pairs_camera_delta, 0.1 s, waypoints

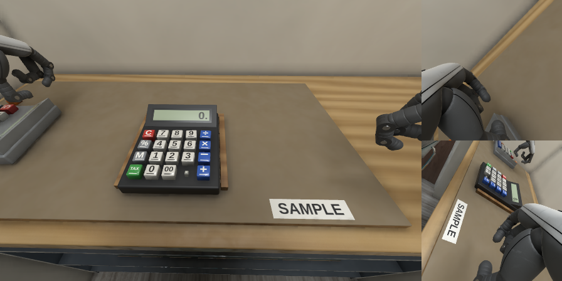R 256 18 212, 0 68 73, -93 -26 25, 21, tips 17 22 106, 17 72 107, 6 44 74. L -366 -101 355, 1 71 71, -7 71 -70, 21, tips 17 -22 106, 17 -72 108, 7 -43 74. Base. Head 11 47. Camera 1132, 0 -68 -73

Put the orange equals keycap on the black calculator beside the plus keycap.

R: position x=+0 y=+0 z=+0 thumb thumb_x=+0 thumb_y=+0 thumb_z=+0 index index_x=+0 index_y=+0 index_z=+0 middle middle_x=+0 middle_y=+0 middle_z=-1 | L: position x=-70 y=-22 z=+21 rotation rx=+0.3 ry=-28.8 rz=-29.5 grip=+1 thumb thumb_x=+0 thumb_y=+1 thumb_z=+0 index index_x=+0 index_y=-1 index_z=+1 middle middle_x=+0 middle_y=+0 middle_z=-1 | base forward=+0 left=+0 turn_left=+0.0 | head pan=-0.5 tilt=-0.3
